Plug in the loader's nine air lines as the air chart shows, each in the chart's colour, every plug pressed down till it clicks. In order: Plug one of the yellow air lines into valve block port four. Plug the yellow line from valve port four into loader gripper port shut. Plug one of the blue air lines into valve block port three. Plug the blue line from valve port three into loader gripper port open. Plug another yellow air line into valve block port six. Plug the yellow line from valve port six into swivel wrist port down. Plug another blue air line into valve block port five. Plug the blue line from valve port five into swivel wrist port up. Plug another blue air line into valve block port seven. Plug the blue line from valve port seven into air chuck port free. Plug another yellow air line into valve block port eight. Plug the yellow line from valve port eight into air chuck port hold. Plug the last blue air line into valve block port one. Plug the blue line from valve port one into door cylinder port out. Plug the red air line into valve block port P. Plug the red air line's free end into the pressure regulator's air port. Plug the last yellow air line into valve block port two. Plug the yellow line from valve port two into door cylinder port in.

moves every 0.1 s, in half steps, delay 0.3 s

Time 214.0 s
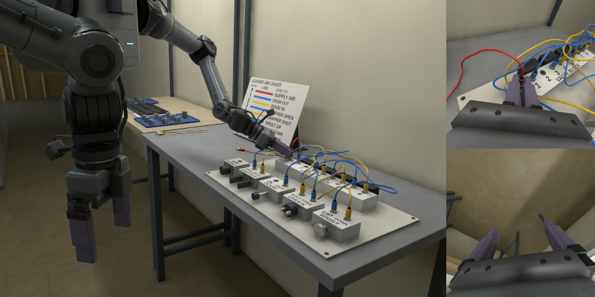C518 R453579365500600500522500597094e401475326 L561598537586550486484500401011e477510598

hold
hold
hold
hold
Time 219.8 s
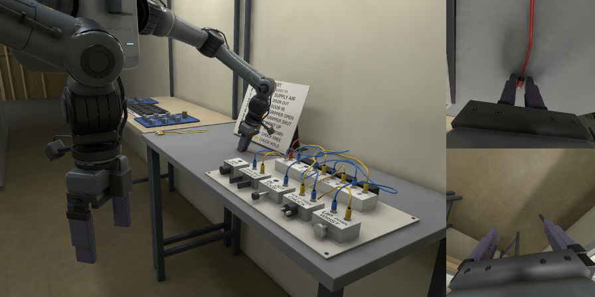C518 R453579365500600500522500597094e401476326 L520614598472594520441500420013e485502596

hold
L512482500494498491500
L524462500489496484500
L533448501484494478500
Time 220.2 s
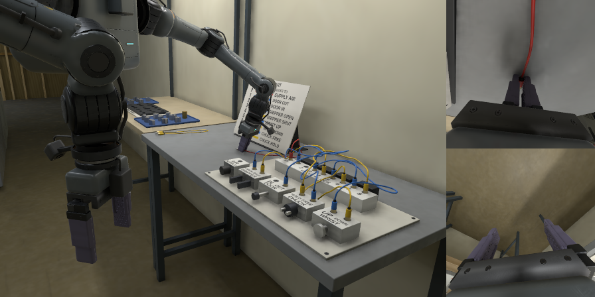C518 R453579365500600500522500597094e401476326 L520614598472594520441500420012e485502596

L538444498482494475500
L538446494482496475500
L535452490479496473500
L534460486479494471500
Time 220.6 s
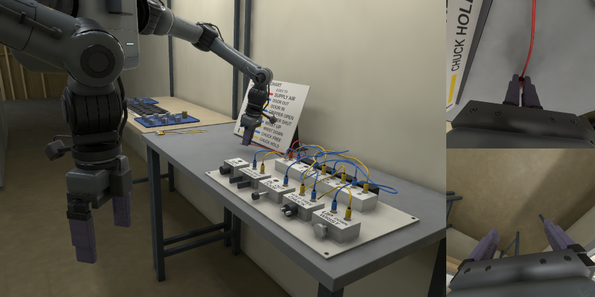C518 R453579365500600500522500597094e401476326 L526604598487599509444501417012e476494604

L532466485481494471500
L531472479481496471500
L529474477481496469500
L524474474481496469500
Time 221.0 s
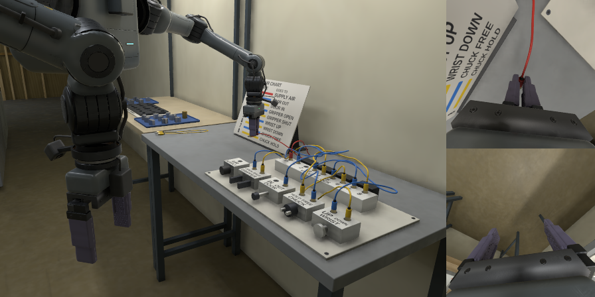C518 R453579365500600500522500597094e401476326 L534595595508600495447500415012e466488609

L517474467481496469500
L511474458481498469500
L504474453481498469500
L495474446481500469500
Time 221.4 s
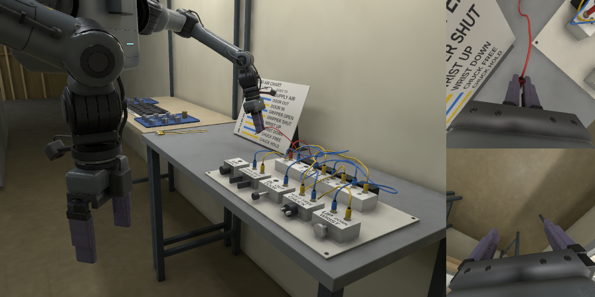C518 R453579365500600500522500597094e401476326 L539589589531593482450500414012e456483613

L490472437480500467500e459486509
L478474427481502469500
L468474418481504469500
L459478411481508469500
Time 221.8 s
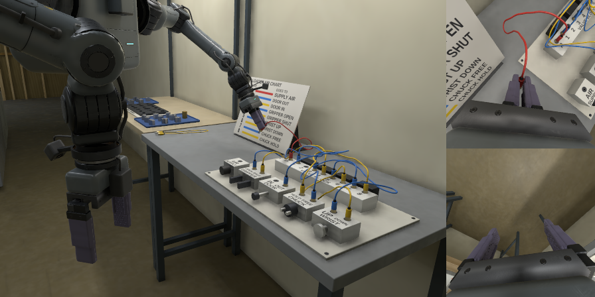C518 R453579365500600500522500597094e401476326 L539583577552580470450500413012e447478615

L455480408481510471500
L448484407481510473500
L447490409482510475500
L450506417482510477500
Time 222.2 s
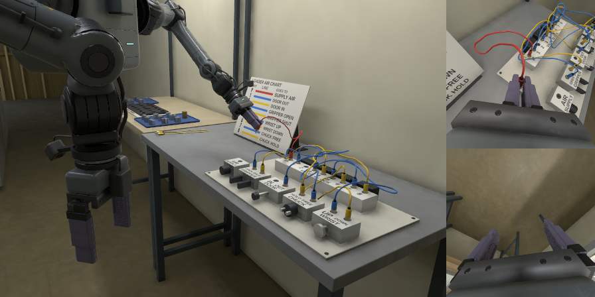C518 R453579365500600500522500597094e401476326 L531578558566561457446500416012e444477615

L456524426484510478500
L464546443489510484500
L473560458492506489500
L481558469493504493500
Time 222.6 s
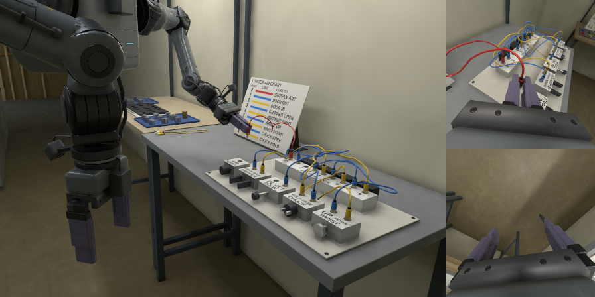C518 R453579365500600500522500597094e401476326 L520579539572543445440500420012e453485614

L486548478495504495500
L492526489497502496500
L497508496
hold
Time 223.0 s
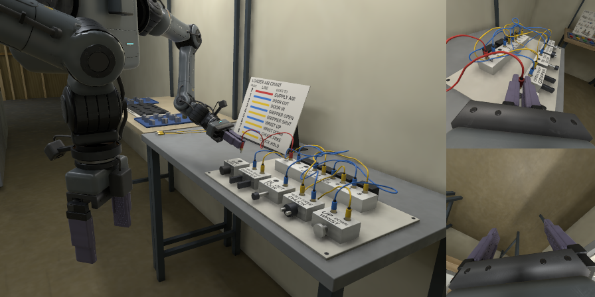C518 R453579365500600500522500597094e401476326 L515591532572535440436500423012e464500608

hold
hold
hold
hold
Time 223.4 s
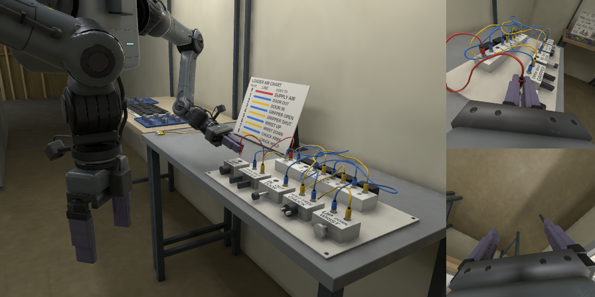C518 R453579365500600500522500597094e401476326 L515592532572534440436500423012e464502608

hold
hold
hold
hold
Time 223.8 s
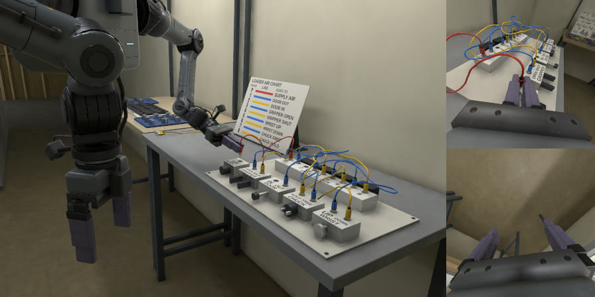C518 R453579365500600500522500597094e401476326 L515592532572534440436500423012e464502608

hold
L500508500
L500516500
L500516498
L502514498
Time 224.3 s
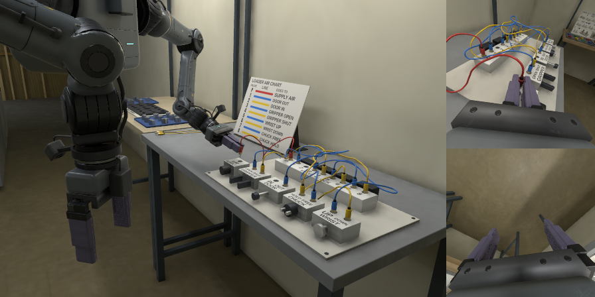C518 R453579365500600500522500597094e401476326 L515592532572535440436500423012e465502607

L502514500
L500516500
L498518500502500500500
L498520502502500502500
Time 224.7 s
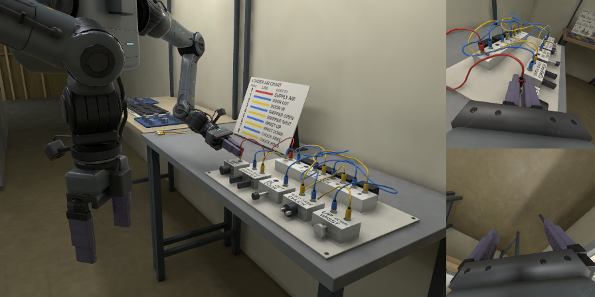C518 R453579365500600500522500597094e401476326 L515596531572534440436500423012e466505606

L496522503503500504500
L496526503e496510499
L496522503
hold
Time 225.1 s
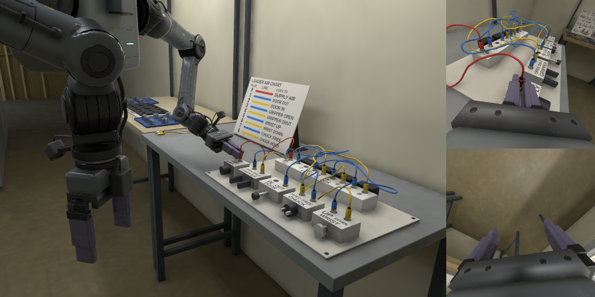C518 R453579365500600500522500597094e401476326 L515598532572534440436499423012e467508605

hold
L498510502505500503500
L500502500502500500511
hold
hold
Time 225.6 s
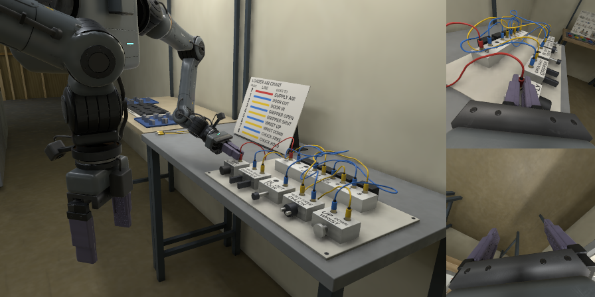C518 R453579365500600500522500597094e401476326 L515598532573533439436499423012e466509605

hold
L500498500500500500500
hold
L500500500
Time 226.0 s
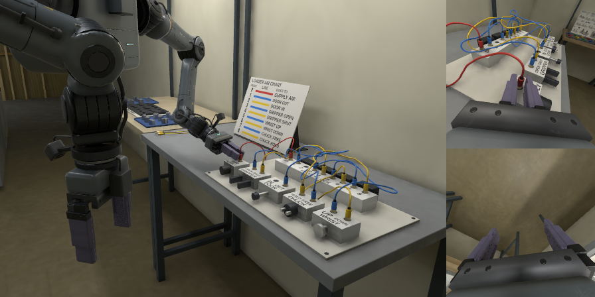C518 R453579365500600500522500597094e401476326 L515599532573533440436500423023e466509605

hold
hold
L481490517
L461478535502500502500
L451464549508500509500
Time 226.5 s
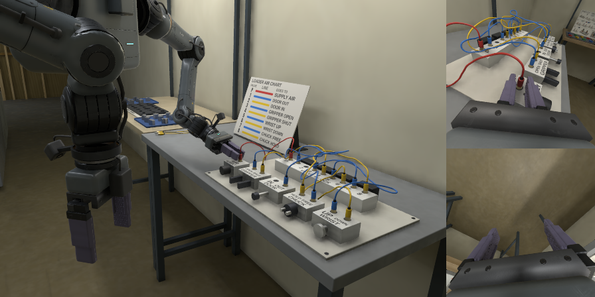C518 R453579365500600500522500597094e401476326 L515599532573533440436500423023e466509605

L456452552513498516500
L463444557518498523500
L465444560523498527500
L471456568523496529500
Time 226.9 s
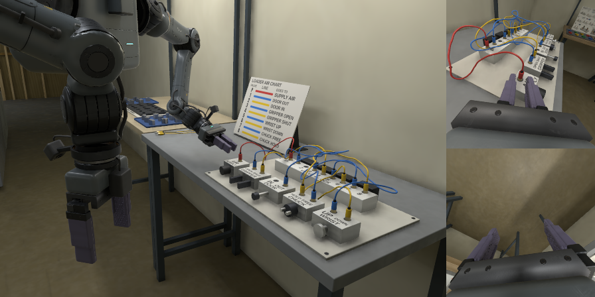C518 R453579365500600500522500597094e401476326 L506591541571541442437500422023e458495611

L477474573523496529500
L483490582523496531500
L484498588523494531500
L486502589521492531500e467448487
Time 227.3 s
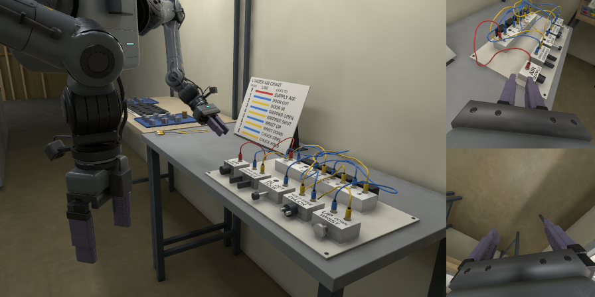C518 R453579365500600500522500597094e401476326 L499582555561564453439500421023e440468614

L484502588521492531500
L478502589521490531500
L470504592521490531500
L464506589519488531500
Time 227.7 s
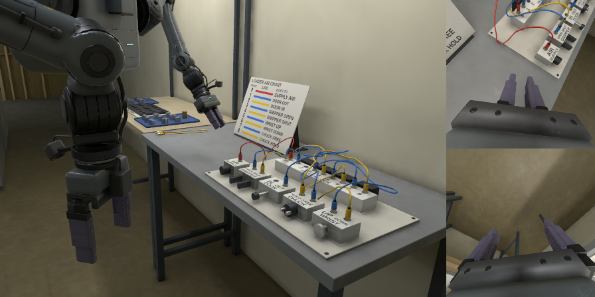C518 R453579365500600500522500597094e401476326 L496581575546583468443500418023e433456612

L456508590519486531500
L447508588517484530500
L442510589515482530500e506490497
L437512587515480530500e508498501
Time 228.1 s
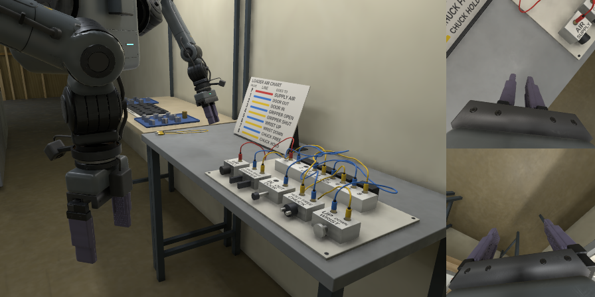C518 R453579365500600500522500597094e401476326 L487583595527595485451500413023e433449609

L435512584513480530500e514504502
L428514581511478529500
L423514577511476529500
L421516574509474529500
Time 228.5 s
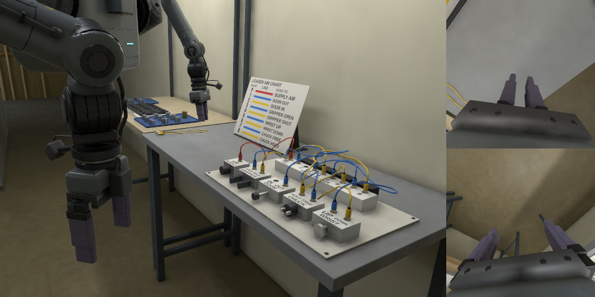C518 R453579365500600500522500597094e401475326 L474585614506600497465500406023e435448609

L423518573506474527500
L423518571504474526500
L424516567502474526500
L427516563503474528500
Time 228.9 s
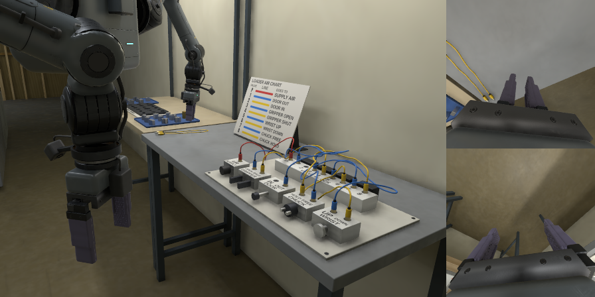C518 R453579365500600500522500597094e401476326 L456588630485599502484500401023e440451610

L429518562502472526500
L429520560500472524500
L429520560498472527500
L436530555496474525500
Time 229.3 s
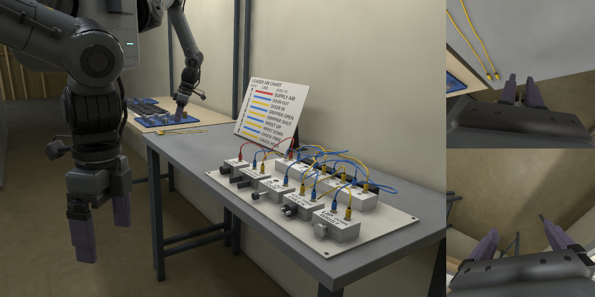C518 R453579365500600500522500597094e401476326 L440592644465594498504500400023e446460612

L445540549497476521500
L456542540497482519500
L469538531498486514500
L484522517499492506500
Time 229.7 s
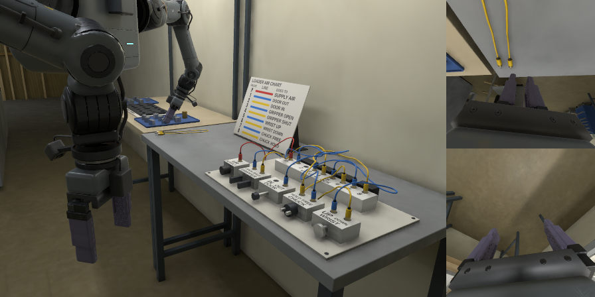C518 R453579365500600500522500597094e401476326 L426599657450586487525499403023e452480614

L495506507500498502500
hold
hold
hold
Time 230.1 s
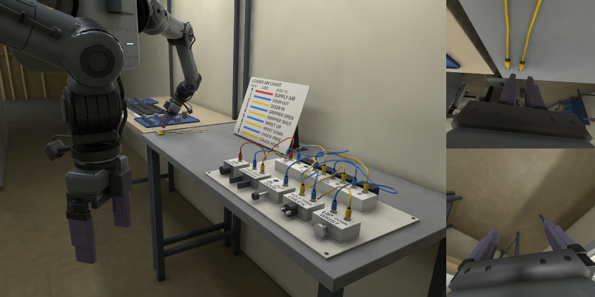C518 R453579365500600500522500597094e401475326 L421604661446582482532500405023e454494612

hold
hold
L500520500
L500538498500498500500
L499542496
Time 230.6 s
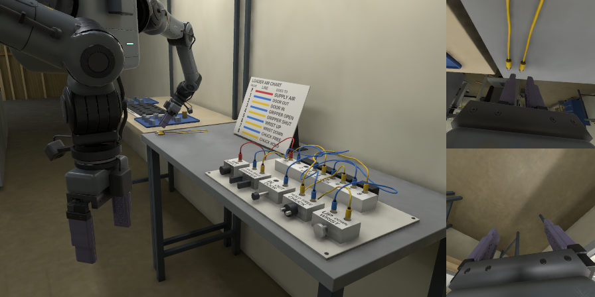C518 R453579365500600500522500597094e401475326 L421604661446582482531500405023e454494612

L500534500500498500500
L502524502
L500514502
hold
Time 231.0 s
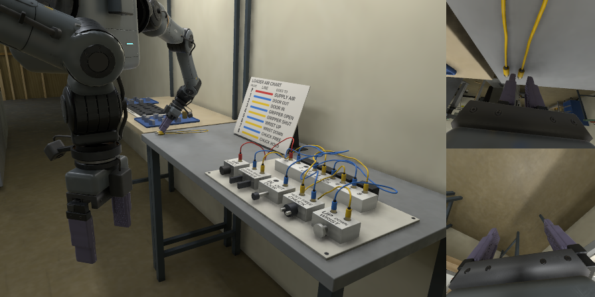C518 R453579365500600500522500597094e401475326 L421611660446582481532500405023e454504610

hold
L500502500500500500478
hold
hold
hold
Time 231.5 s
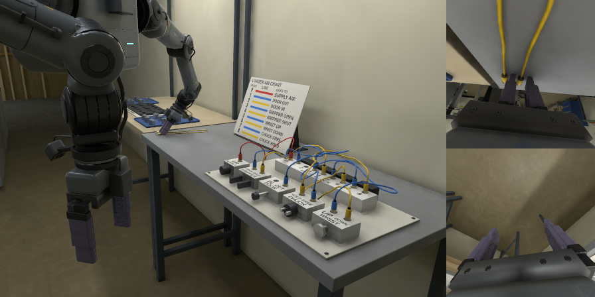C518 R453579365500600500522500597094e401475326 L421613661446582481533500406022e454506610

hold
hold
hold
hold
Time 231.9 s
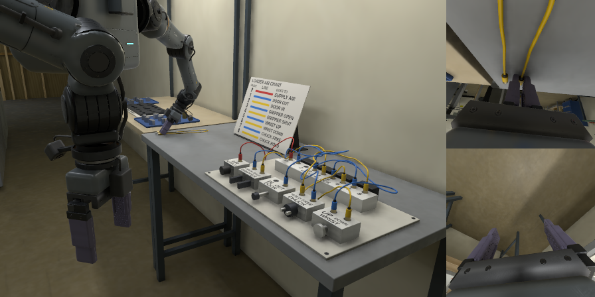C518 R453579365500600500522500597094e401475326 L421613661446582481533500406011e454506610

L509476492501502496500
L522448484503506493500
L536426482503508491500
L545426468502508488500
L559438454505512481500e469380507
L572454442506514475500
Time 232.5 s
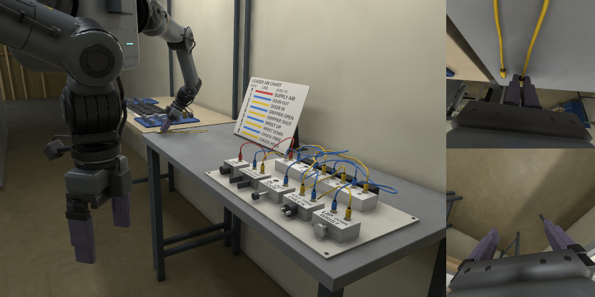C518 R453579365500600500522500597094e401476326 L425606659448584484530501405011e454489613

L580468434503514471500
L584474434503516471500
L586478431503516471500
L586478431503516469500
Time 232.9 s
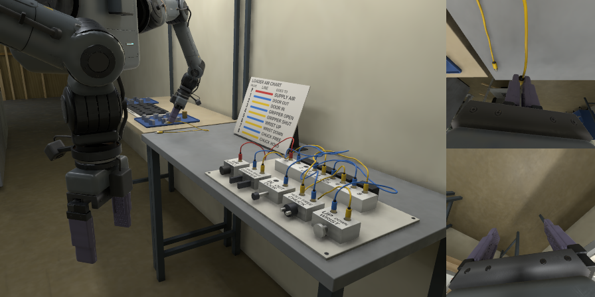C518 R453579365500600500522500597094e401476326 L439594648461592492521501402011e446464613

L586478429501514467500
L584478430501514467500e464470492
L583480428501512467500e465480494
L583480424501510467500e471486495
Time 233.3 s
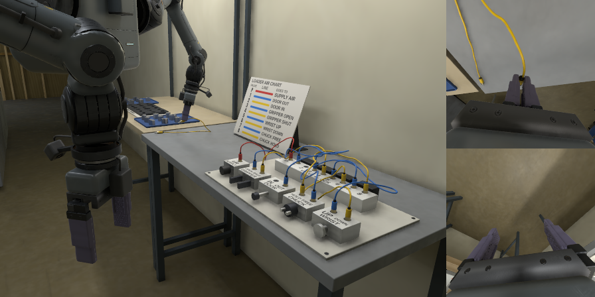C518 R453579365500600500522500597094e401476326 L458589633482598499509500400011e439453611

L580480422499510468500e475490496
L580480422499508468500e480498499
L580482420498506466500
L580482420496506466500
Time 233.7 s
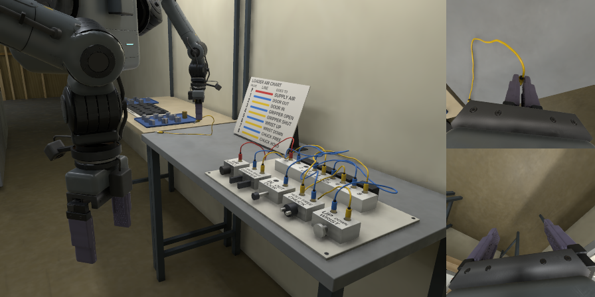C518 R453579365500600500522500597094e401476326 L476584617507600501500501400011e433450609

L578482420497506468500
L578482418497504470500
L578484418497502470500
L578484418499500472500
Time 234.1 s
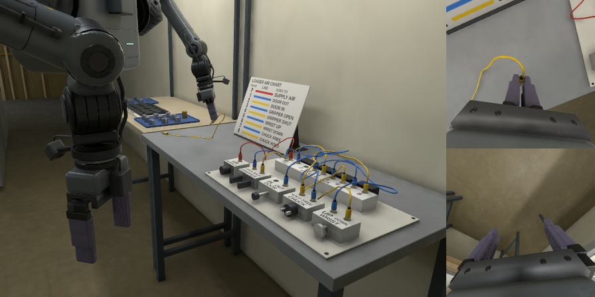C518 R453579365500600500522500597094e401476326 L494580599531595498495500400011e431452610

L576484417499498472500e525548514
L574484417498498474500
L574484417498498474500
L576484419498496476500
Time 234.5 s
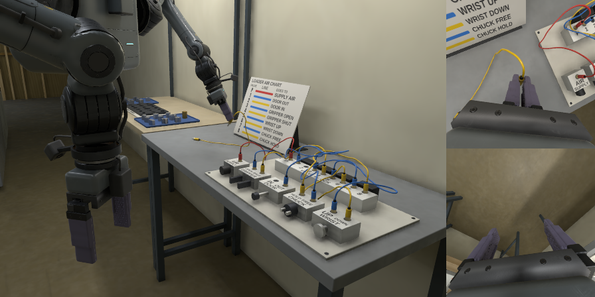C518 R453579365500600500522500597094e401476326 L511576581551586497494500400011e435460613

L574488417498496478500
L572492417499494480500
L572494419499492482500
L572496419500490486500
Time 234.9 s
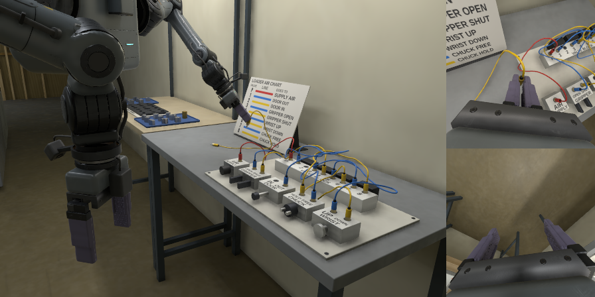C518 R453579365500600500522500597094e401476326 L528573563566575498496500400011e447474614

L572496417500488488500
L570498418502488489500
L570500418502488489500e588572443
L568502420500486490500
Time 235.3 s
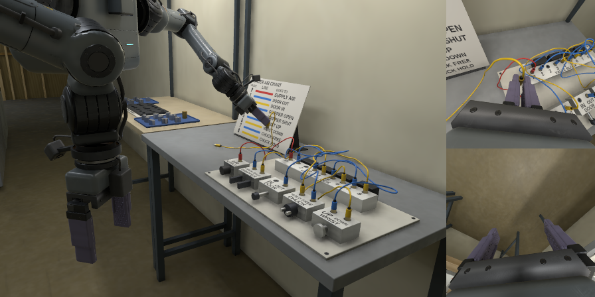C518 R453579365500600500522500597094e401476326 L544572546575567502503500400011e464491610

L566508422501486492500
L559520429501488492500
L542540449501492494500
L524558472
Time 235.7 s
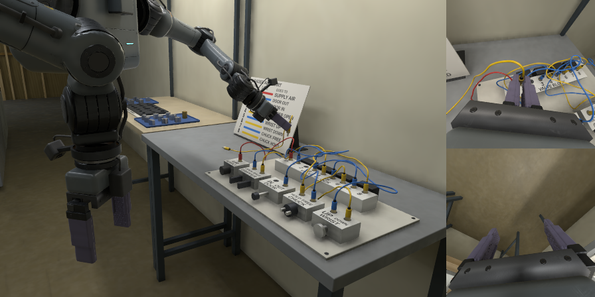C518 R453579365500600500523500597094e401475326 L560572528579561510513500401011e483507596

L511568490500500498500
L504568499
L509552507
L516530512
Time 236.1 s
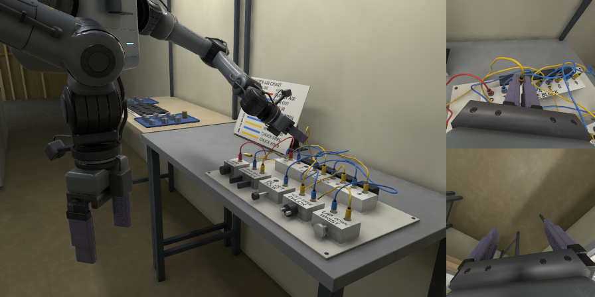C518 R453579365500600500522500597094e401475326 L568582518580558515518500402011e492512585

L512512510
L503504506
hold
hold
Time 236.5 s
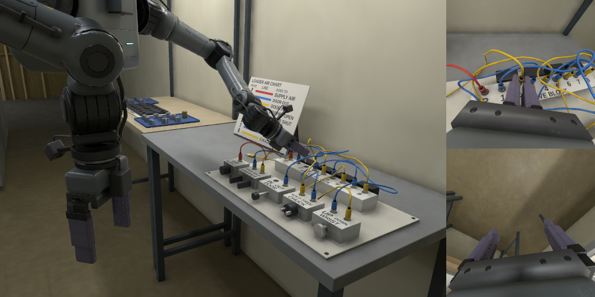C518 R453579365500600500522500597094e401475326 L570592520581557515518500402011e494513582

hold
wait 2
L500508498
L502516498
L500516500
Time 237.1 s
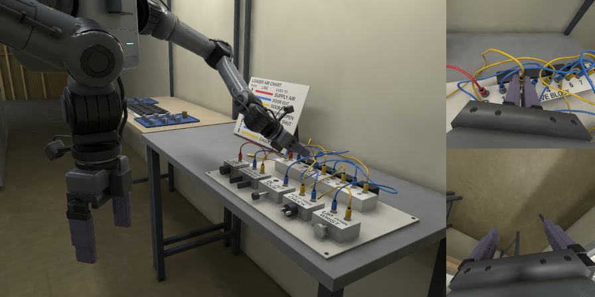C518 R453579365500600500522500597094e401475326 L570592520581558514518500402011e494513582

L500514500
L500514500
L498516500
L498518500502500502500
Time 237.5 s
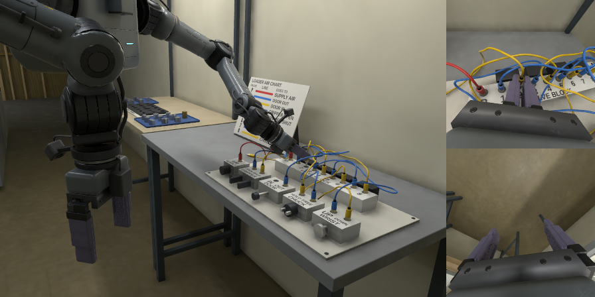C518 R453579365500600500522500597094e401475326 L570595520581558514518500402011e495514581

L496522501
L494524501
L492528501501502504500
L492524501
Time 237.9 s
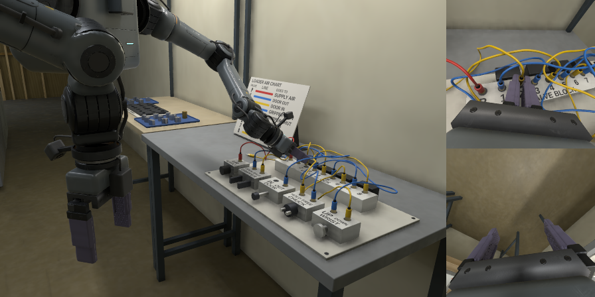C518 R453579365500600500522500597094e401475326 L571597520581557515518500402011e495515579

hold
hold
hold
hold
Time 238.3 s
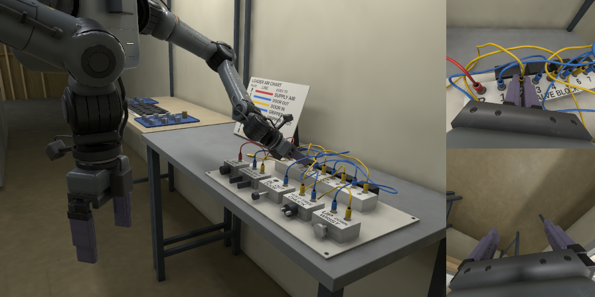C518 R453579365500600500522500597094e401475326 L571599520581557515518500402011e496515579

L496512501501500504500
L498504500500500500511
L500502500
hold
hold
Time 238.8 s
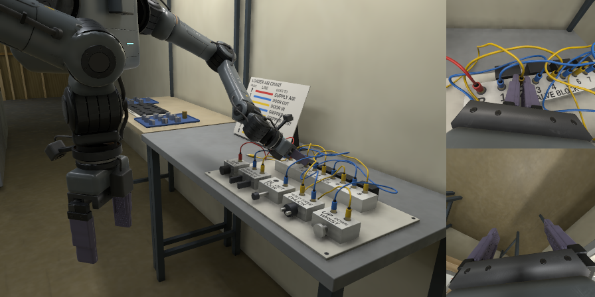C518 R453579365500600500522500597094e401475326 L571599520582556515518500402011e496515579

hold
hold
hold
hold
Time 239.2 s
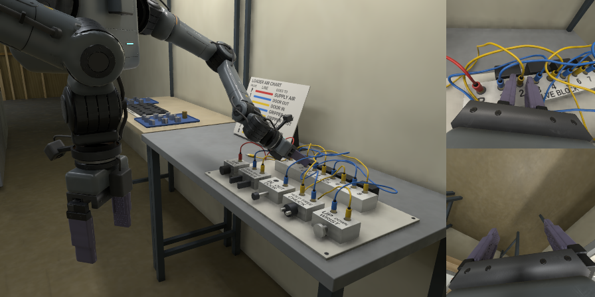C518 R453579365500600500522500597094e401475326 L571599520581556515518500402022e496515579

L477484496
L457464495
L453448508501504496500
L459436525501510492500
L465428548501516492500
